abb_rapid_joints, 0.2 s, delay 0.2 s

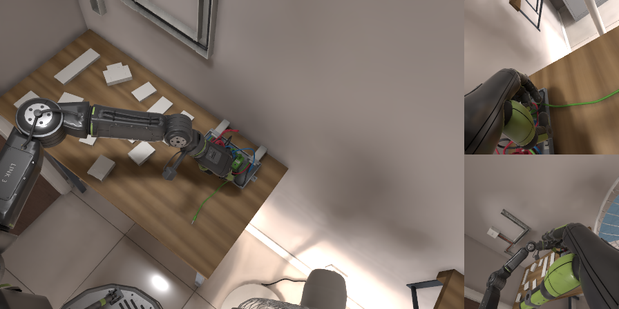R joints -6 69 40 139 -55 41 -109, 306 -169 384, -11 99 -1, 99 11 -1, 96, tips 15 -12 123, 21 106 124, 4 106 125, -13 107 122, -28 104 102. L joints 94 43 -103 80 108 -43 -30, 595 178 74, 10 3 -99, -54 84 -3, 8, tips 17 -31 106, 18 -64 108, 6 -44 75, -10 -40 67, -21 -39 59. Torso joints 399. Base. Camera 321 -88 1043, 33 27 -90, 80 -59 11
T_ROB_R: MoveAbsJ [-6.2,68.6,40.0,139.2,-55.2,41.2,-108.7], vmax, fine, tool0;
T_ROB_R: g_MoveTo 96.0;
T_ROB_R: Set_thumb [14.9,-12.0,123.1];
T_ROB_R: Set_index [21.1,105.6,124.2];
T_ROB_R: Set_middle [3.9,106.3,125.3];
T_ROB_R: Set_ring [-12.5,106.7,121.6];
T_ROB_R: Set_little [-28.2,104.4,102.2];
T_ROB_L: MoveAbsJ [94.4,43.2,-103.0,79.7,108.3,-43.3,-29.8], vmax, fine, tool0;
T_ROB_L: g_MoveTo 8.2;
T_ROB_L: Set_thumb [17.3,-30.6,106.3];
T_ROB_L: Set_index [17.6,-63.9,107.8];
T_ROB_L: Set_middle [5.9,-43.7,75.2];
T_ROB_L: Set_ring [-9.9,-40.1,67.3];
T_ROB_L: Set_little [-21.3,-39.3,59.1];
Set_torso [399.5];
Set_base [0.0,0.0,0.0];

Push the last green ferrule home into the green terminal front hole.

T_ROB_R: MoveAbsJ [-6.2,68.6,39.9,139.1,-55.2,41.1,-108.7], vmax, fine, tool0;
T_ROB_L: MoveAbsJ [91.1,45.8,-102.1,88.0,113.5,-47.5,-25.2], vmax, fine, tool0;
T_ROB_L: g_MoveTo 7.8;
T_ROB_L: Set_thumb [17.0,-30.4,106.4];
T_ROB_L: Set_index [17.3,-63.3,107.6];
T_ROB_L: Set_middle [5.8,-43.8,75.2];
T_ROB_L: Set_ring [-9.8,-39.9,66.5];
T_ROB_L: Set_little [-20.7,-39.4,58.9];
Set_base [-0.1,0.0,0.0];
